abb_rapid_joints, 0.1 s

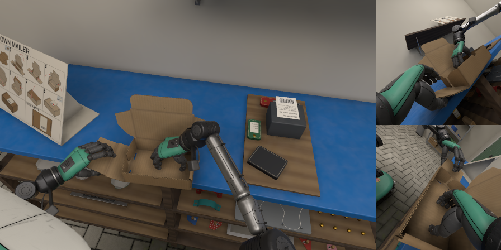R joints 61 30 -47 85 84 -81 -55, 534 -69 817, 1 1 -100, -4 100 1, 61, tips 14 8 124, 21 83 125, 4 84 125, -13 84 121, -28 87 109. L joints -4 31 -3 122 86 -27 -54, 495 129 847, 57 -50 -65, -50 41 -76, 51, tips 16 -13 124, 21 -79 126, 4 -79 125, -12 -80 122, -27 -82 109. Torso joints 190. Base. Camera 117 -210 1513, 65 13 -74, 19 -98 0
T_ROB_R: MoveAbsJ [61.3,30.3,-47.3,84.6,84.0,-80.9,-54.7], vmax, fine, tool0;
T_ROB_R: g_MoveTo 60.5;
T_ROB_R: Set_thumb [14.4,8.1,123.8];
T_ROB_R: Set_index [20.7,83.3,125.3];
T_ROB_R: Set_middle [3.9,83.9,124.9];
T_ROB_R: Set_ring [-12.9,84.4,121.3];
T_ROB_R: Set_little [-27.6,87.0,109.1];
T_ROB_L: MoveAbsJ [-4.0,30.7,-2.7,122.1,86.2,-27.1,-54.1], vmax, fine, tool0;
T_ROB_L: g_MoveTo 51.2;
T_ROB_L: Set_thumb [15.8,-13.2,124.4];
T_ROB_L: Set_index [21.1,-79.4,125.6];
T_ROB_L: Set_middle [3.9,-79.5,125.4];
T_ROB_L: Set_ring [-12.5,-80.1,121.7];
T_ROB_L: Set_little [-27.4,-81.8,109.0];
Set_torso [190.3];
Set_base [0.0,0.0,0.0];

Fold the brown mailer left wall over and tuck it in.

T_ROB_R: MoveAbsJ [60.5,30.1,-47.7,83.6,83.7,-80.2,-55.7], vmax, fine, tool0;
T_ROB_R: g_MoveTo 58.9;
T_ROB_R: Set_thumb [14.7,10.1,124.0];
T_ROB_R: Set_index [20.7,84.0,125.6];
T_ROB_R: Set_middle [3.9,83.3,125.2];
T_ROB_R: Set_ring [-12.9,84.6,121.3];
T_ROB_R: Set_little [-27.3,86.2,109.2];
T_ROB_L: MoveAbsJ [2.3,36.6,-1.6,125.1,78.7,-33.1,-37.6], vmax, fine, tool0;
T_ROB_L: g_MoveTo 50.0;
T_ROB_L: Set_thumb [15.1,-14.4,124.7];
T_ROB_L: Set_index [21.1,-79.7,125.6];
T_ROB_L: Set_middle [3.9,-79.6,125.4];
T_ROB_L: Set_ring [-12.5,-80.2,121.6];
T_ROB_L: Set_little [-27.4,-81.4,108.9];
Set_base [0.0,0.1,0.0];
